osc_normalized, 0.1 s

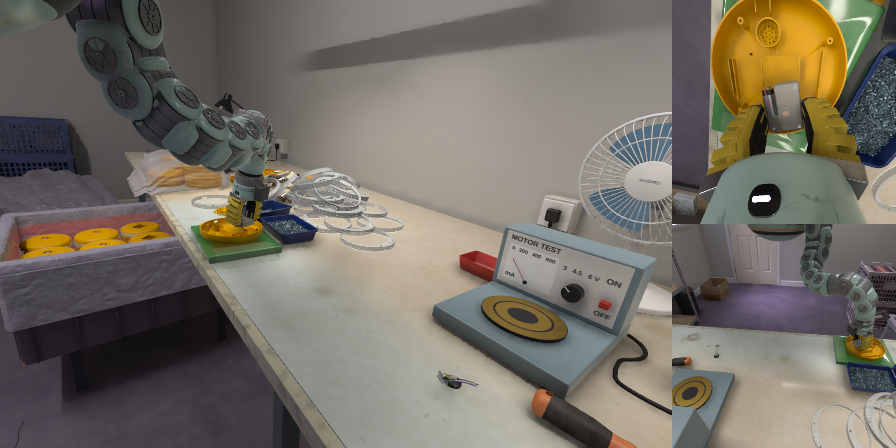R 573 -27 76, 8 20 -98, 94 -35 1, 38. Camera -183 -376 335, 94 13 -31, 16 -98 8

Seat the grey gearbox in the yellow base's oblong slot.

[0.018, 0.041, -0.014, 0.001, 0.000, -0.075, 0.22]
